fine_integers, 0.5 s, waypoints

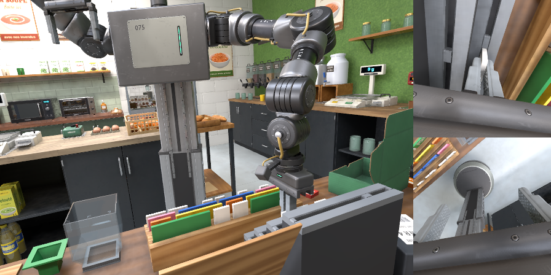R 331 -199 599, 0 0 -100, 0 -100 0, 110. L 533 345 118, 0 0 -100, -93 -38 0, 7. Base. Camera 1046 184 447, -97 -4 -23, -2 100 -8
33147,-19894,59859,-31387,13,-30,11000,53262,34526,11812,26055,-17522,34,672,0,0,0

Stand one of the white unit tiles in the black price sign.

33180,-19864,59857,-31391,16,-25,11000,53294,34549,12343,26031,-17508,49,1672,5,0,1
